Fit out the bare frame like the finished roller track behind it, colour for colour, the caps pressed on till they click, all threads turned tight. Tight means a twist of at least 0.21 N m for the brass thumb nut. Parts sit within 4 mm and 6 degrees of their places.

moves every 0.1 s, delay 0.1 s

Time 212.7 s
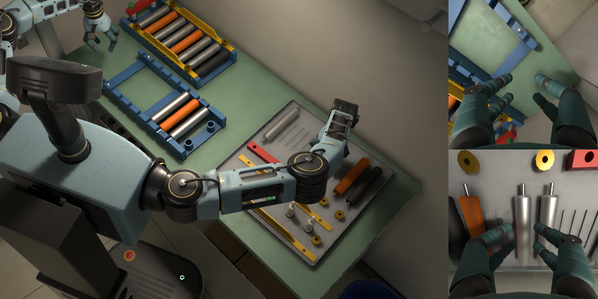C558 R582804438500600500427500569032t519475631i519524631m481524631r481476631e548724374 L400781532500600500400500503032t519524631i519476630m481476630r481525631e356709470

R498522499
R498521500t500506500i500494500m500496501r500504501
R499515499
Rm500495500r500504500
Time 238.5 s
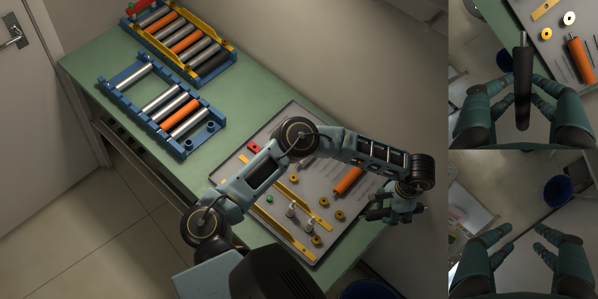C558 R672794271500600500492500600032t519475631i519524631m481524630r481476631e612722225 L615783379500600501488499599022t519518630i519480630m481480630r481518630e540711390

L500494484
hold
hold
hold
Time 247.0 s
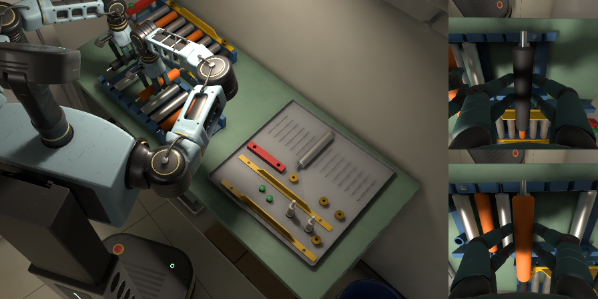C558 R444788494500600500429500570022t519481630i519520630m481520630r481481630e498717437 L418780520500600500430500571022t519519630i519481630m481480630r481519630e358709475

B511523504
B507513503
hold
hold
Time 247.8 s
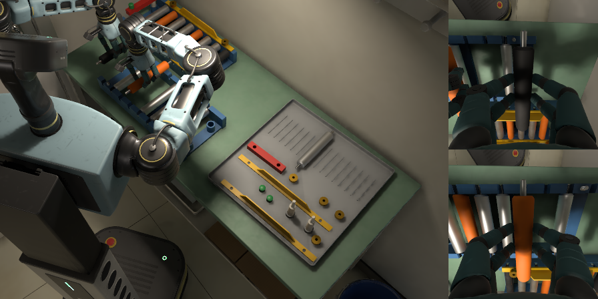C558 R436787500500600500428500570022t519481630i519520630m481520630r481481630e488717446 L410780526500600500429500570022t519519630i519481630m481480630r481519630e349709482

hold
hold
R501506498 L501506498
R501514498 L500515498
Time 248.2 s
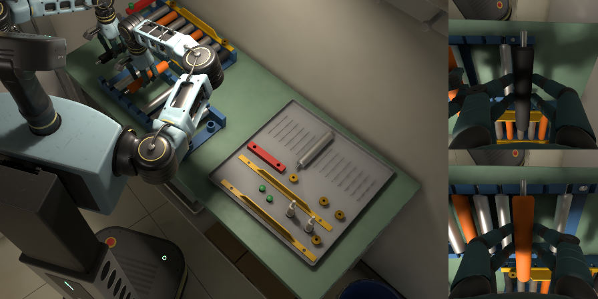C558 R436788501500600500428500570022t519481630i519520630m481520630r481481630e488717447 L410780526500600500429500570022t519519630i519481630m481480630r481519630e349709482

R501525498501500499500 L500529498
R501532498 L500538498
R500532497t500527488i500458471m500458471r500541474 L501543497500499500500
R500529497 L500542497
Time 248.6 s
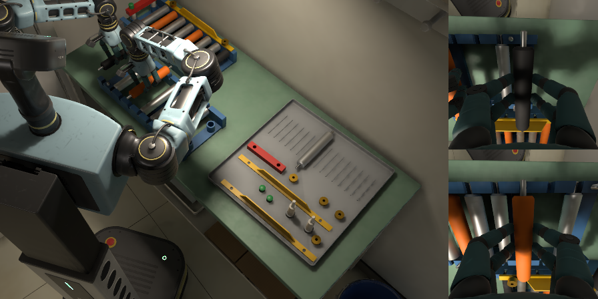C558 R436796501501600500428500570022t519481630i519520630m481520630r481481630e488720447 L410790526500600500429500570022t519519630i519481630m481480630r481519630e350712483

R500524497 L500535498
R500520498 L500527498
R500516499 L500521498
R500512499501500500500 L500517498
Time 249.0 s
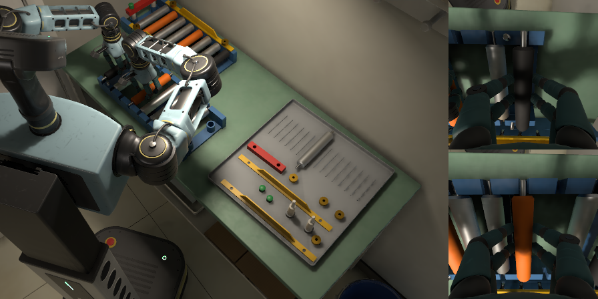C558 R436804500501600501428500570022t519481630i519519630m481520630r481481630e487725447 L410801526500600499428500570022t519519630i519481630m481480630r481519630e352719483

L500513498
R501503498 L500508499
hold
hold
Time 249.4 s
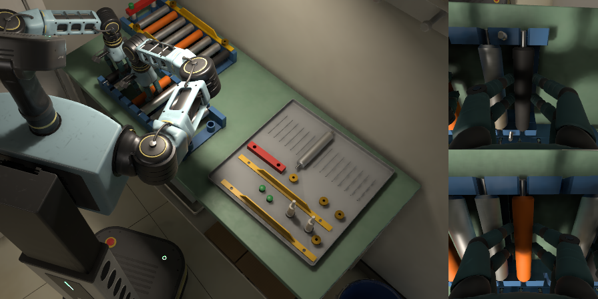C558 R436807500501600501428500570022t519481630i519519630m481520630r481481630e486727447 L410806526500600500428500570022t519519630i519481630m481481630r481519630e353722483

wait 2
Rt500514495i500476489m500476489r500523490 L500498498500500501500t500486495i500524489m500524489r500477490
Rt500501500i500501500m500499500r500499500 Lt500501500i500501500m500499500r500499500
R500498499t500498500i500502500m500502500r500498500 Lt500502500i500498500m500498500r500502500
R500497499t500497500i500502500m500503500r500497500 L500497498t500502500i500497500m500497500r500502500
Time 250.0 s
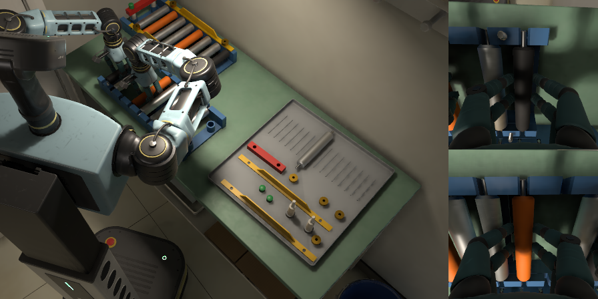C558 R436807500501600501428500570025t519480631i519522631m481521631r481479631e486727447 L410806526499600500428500570025t519521630i519479630m481479630r481520631e353722483

R500493499i500501500e497494502 L500493498m500499500
R501486498 L500486498
R503477497 L500478499i500501500r500501500
R508470496t500499500i500501500r500499500 L502471497500502500500t500502500i500499500m500499500r500502500
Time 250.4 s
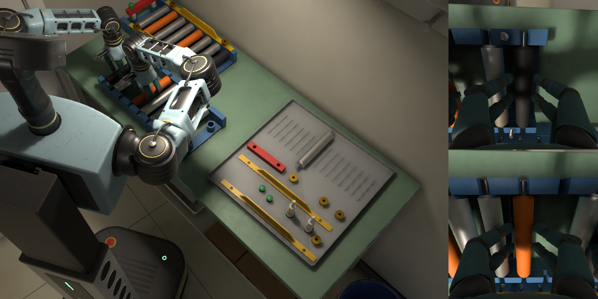C558 R436804500501600501428500570029t519477630i519523631m481523631r481477631e486725447 L410803525499600500428500570028t519522630i519477630m481477630r481522631e353721483

R523471490m500501500 L514465489500514500500
R541475483t500498500i500502500r500498500 L531462478500528500500r500502500
R565484473e554485469 L552461464500547500500t500501501i500499501m500499501
R583491466 L567461453500560500500t500495501i500504501m500504501r500495501
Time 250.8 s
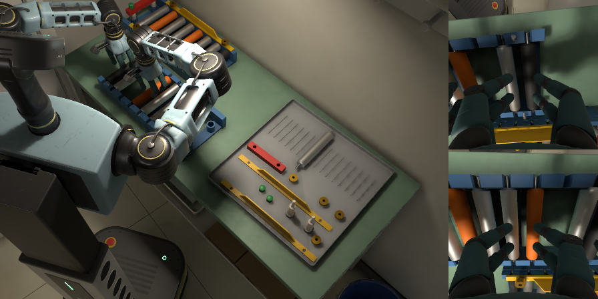C558 R444795497501600502428499570032t519476630i519524631m481524631r481476631e494720444 L416793522500600500441500581031t519524630i519477630m481477630r481524631e353716483

R595496461499500500500 L568465451500562500500t500496500i500503500m500503500r500496500
R599499458m500501500 L560470456500555500500t500487496i500519494m500519494r500480494
R599500458e553498434 L539480470500537499500t500495500i500505500m500505500r500494500
R599500458e545498430 L520489484500520499500t500497501i500503501m500503501r500497501
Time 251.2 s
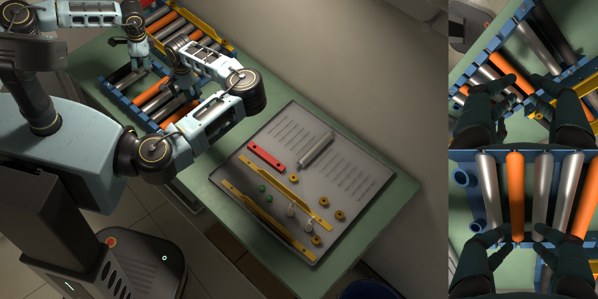C558 R474794486500600502428499570034t519475630i519525631m481525631r481475631e515717429 L437782508499600500502500600013t519515629i519486629m481486629r481513629e365712481

R599500459 Lt500499502i500499503m500499503r500501503e508499498
R598500459498499500500 L500499498t500491497i500514495m500514495r500486495
R599500458 Lt500498500i500502500m500502500r500499500
R600500458
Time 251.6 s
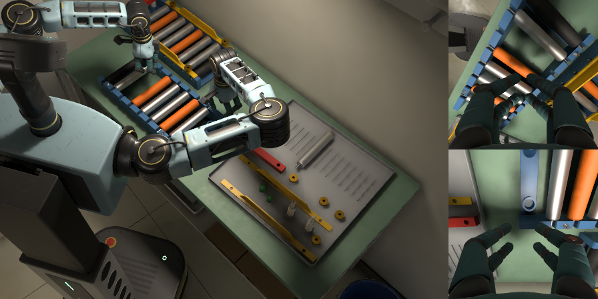C558 R505794474500600501428499569034t519475630i519525631m481525631r481475631e528717406 L440780506500600500513500599002t519510630i519491629m481491629r481508629e369711480

R601500458 L499500499500500500500
R601500458
R601500458
R599501458
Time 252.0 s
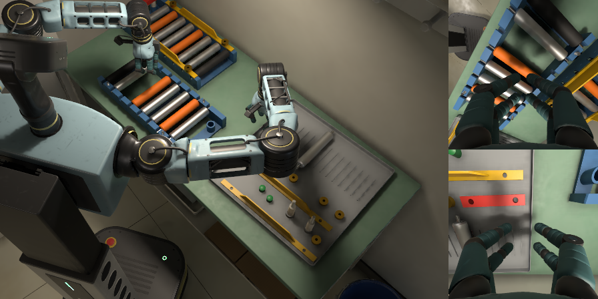C558 R537794462499600501427499569034t519475630i519525631m481525631r481475631e532720388 L440780505500600500513500599008t519512631i519488631m481488631r481512631e369711480

R593504460e501502493
R583509464e501502505
R563516473e500502512
R542522482
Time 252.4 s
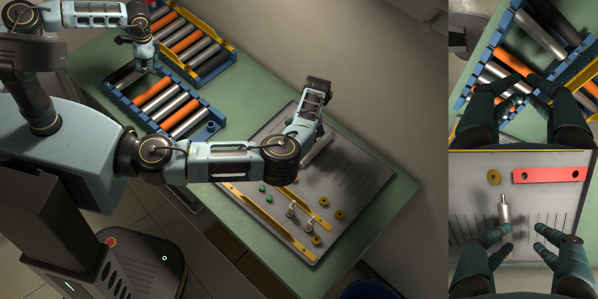C558 R566796450498600500428499569034t519475630i519525631m481525631r481475631e532721383 L440780505500600500513500599009t519512631i519488631m481488631r481512631e369711480

R522522490
R509519495
R503512497
hold
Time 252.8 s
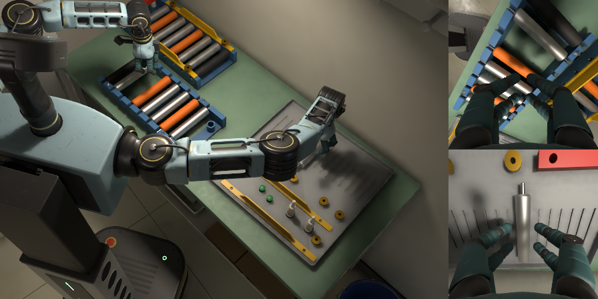C558 R574803447499600500427499569034t519475630i519525631m481525631r481475631e532722387 L440781506500600500513500599009t519512631i519488631m481488631r481512631e369711480

hold
hold
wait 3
R498498500 L498499499
R497498500 L497499499
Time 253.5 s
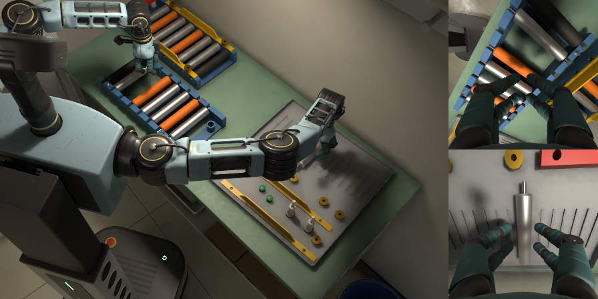C558 R575804447500600500428500569034t519475630i519525631m481525631r481475631e532723388 L440781506500600500513500599009t519512631i519488631m481488631r481512631e369711480

hold
hold
hold
hold
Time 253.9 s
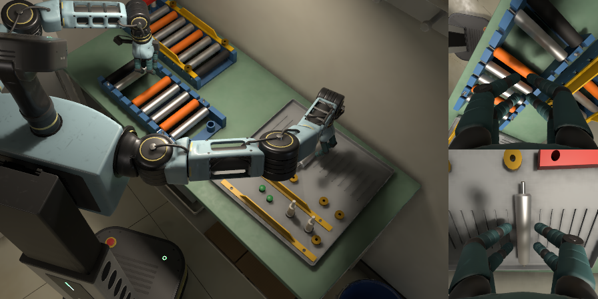C558 R574804447500600500428500569034t519475630i519525631m481525631r481475631e532723388 L440780505500600500513500599009t519512631i519488631m481488631r481512631e368711480

R498499499
R498501499
R497509499
R497518499
R498523499
R498522499t500504500i500496500m500496500r500504500
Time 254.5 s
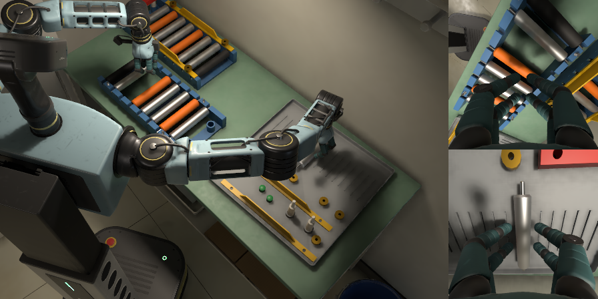C558 R574808447500600500428500569034t519475630i519525631m481525631r481475631e532723388 L440780505500600500513500599009t519512631i519488631m481488631r481512631e368711480

R499516499
R498509499500499500500i500496500m500496500
Rt500504500i500496500m500496500r500504500
Rt500499500i500499500m500499500r500501500
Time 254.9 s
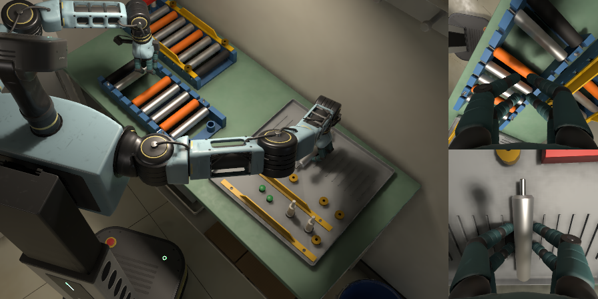C558 R574813447500600500427500569027t519478631i519522631m481522631r481478631e532725391 L440780506500600500513500599009t519512631i519488631m481488631r481512631e368711480

Rt500511497i500482494m500482494r500518494
Rt500522491i500466483m500466483r500533483
Rt500529485i500458473m500458473r500542473
R499499499
R499495499 L494499504
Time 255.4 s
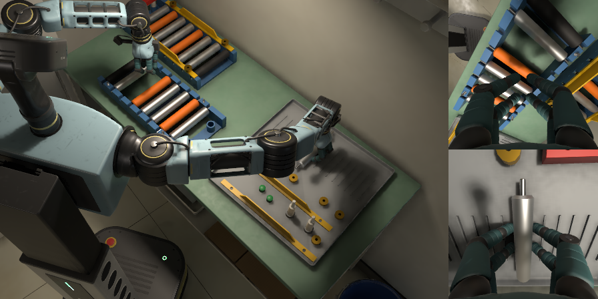C558 R574813447500600500427500568023t519481630i519520630m481519630r481480630e532726391 L440780506500600500513500599009t519512631i519488631m481488631r481512631e368711480

R499489499 L485499511
R499475499 L468499526
R498457499 L447499543
R493441502 L430500557
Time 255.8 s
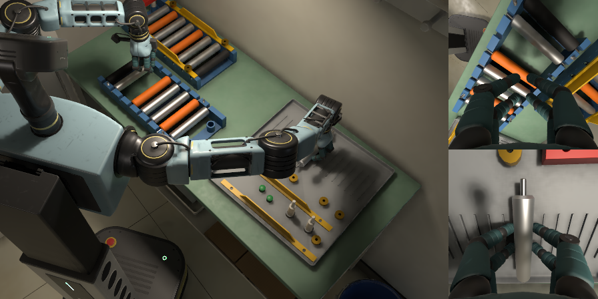C558 R574811447500600500427500568022t519481630i519520630m481519630r481481630e532725390 L436780509500600500513500599009t519512631i519488631m481488631r481512631e365711481

R484431505 L420500565
R467432513 L422500563
R446439522 L430500557500500500500
R426454531e499489500 L447499543
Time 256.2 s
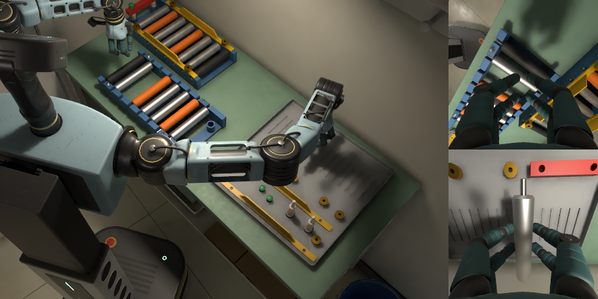C558 R570791448500600500427500568022t519481630i519520630m481519630r481481630e532721383 L414780528500600500513500599009t519512631i519488631m481488631r481512631e352712483

R412471536e499490511 L467499526
R404485540500501500500e499488522 L484500512
R400494540500501501500
R399498541
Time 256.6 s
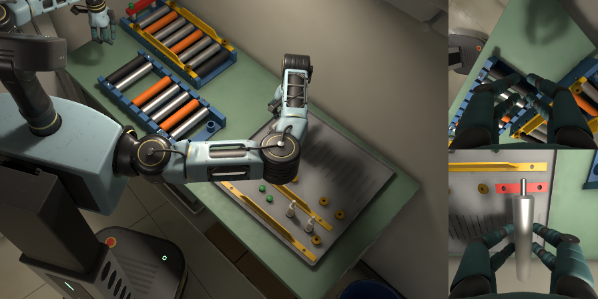C558 R545780459501600500427501569022t519481630i519520630m481519630r481481630e532718384 L400781539500600499513500599009t519513631i519488631m481488631r481512631e348714483

R398499541
R398499541
R397499541e480489566
R397500541e472489571
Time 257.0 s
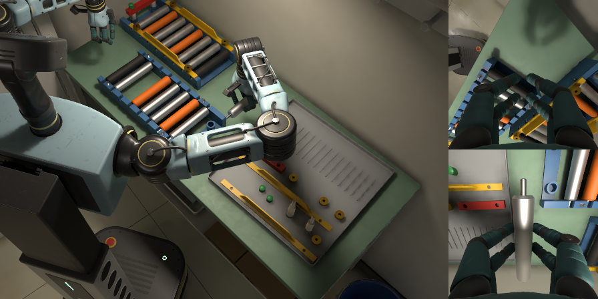C558 R514780473501600500428501569022t519481630i519520630m481519630r481481630e530714398 L400781539500600500513500599009t519513631i519488631m481488631r481512631e348714483

R397499541e463491574
R397499541e454494574
R397499541e445498572
R397500541501501501500e436500568
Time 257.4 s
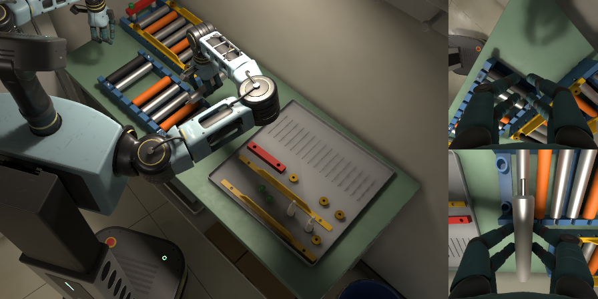C558 R483779486501600499428501569022t519481630i519520630m481520630r481481630e520711421 L400781539500600500513500599009t519513631i519488631m481488631r481512631e348714483

R396499541e427504563 L499499498
R399504540e420507555
R403511537t500526487i500458472m500459473r500540474e415515547
R418523531501500501500e421522535
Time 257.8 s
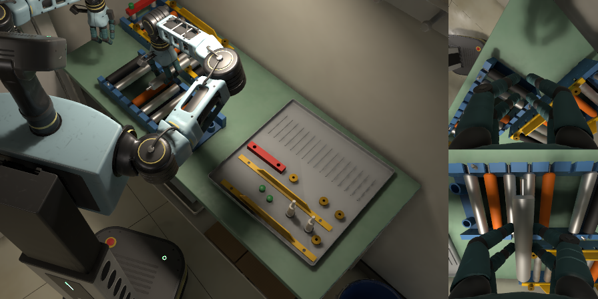C558 R451780499501600499429501570022t519481629i519520630m481520630r481481630e499711441 L400781539500600500513500599009t519513631i519488631m481488631r481512631e348714483

R438537522e435528523
R461546513
R480547506
R491537501
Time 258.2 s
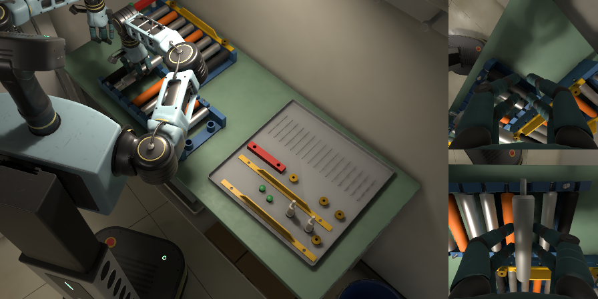C558 R429789508501600499429501570022t519481630i519520630m481519630r481481630e477719450 L399781539500600500513500599009t519513631i519488631m481488631r481512631e348714483

R497523499
hold
hold
hold
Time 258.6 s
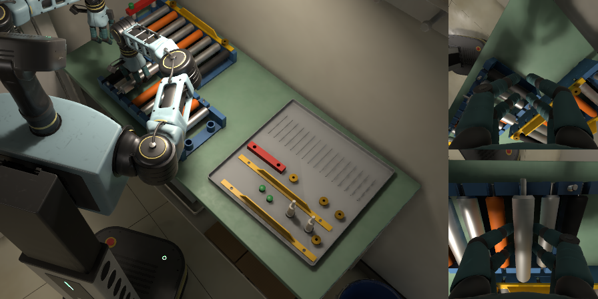C558 R427799509500600500429500570022t519481630i519520630m481519630r481481630e473724451 L400781539500600500513500599009t519513631i519488631m481488631r481512631e348714483

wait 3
R501499498 L501499498
R502499497 L502499497
hold
hold
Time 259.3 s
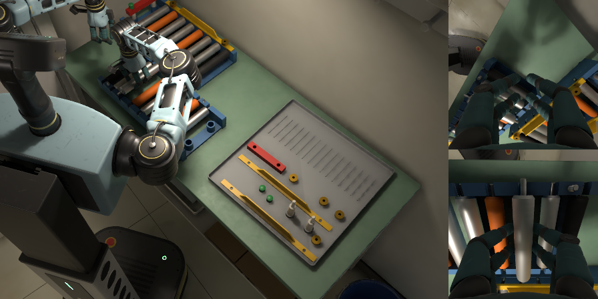C558 R427799509500600500429500570022t519481630i519520630m481519630r481481630e473724450 L400781539500600500513500599009t519513631i519488631m481488631r481512631e348714483

hold
hold
R501500499
R501501500
R502504500
